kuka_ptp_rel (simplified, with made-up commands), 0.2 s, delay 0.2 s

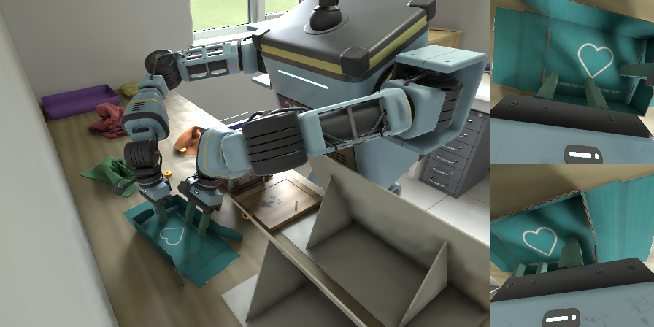R joints 107 35 -114 91 -87 57 -134, 499 -170 814, -3 16 -99, 13 -98 -16, 0. L joints 111 -8 -120 91 -115 69 -62, 443 -73 827, 40 6 -92, 15 -99 0, 50. Torso joints 452. Base. Camera 670 549 1434, -46 -71 -54, -83 56 -4

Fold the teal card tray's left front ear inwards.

R: PTP_REL {A1 0.01, A2 0.01, A3 -0.02, A4 0.06, A5 -0.04, A6 -0.02, A7 0.06}
L: PTP_REL {A1 1.26, A2 3.08, A3 2.24, A4 2.67, A5 4.46, A6 0.54, A7 -1.90}
L: GRIP(0.0)
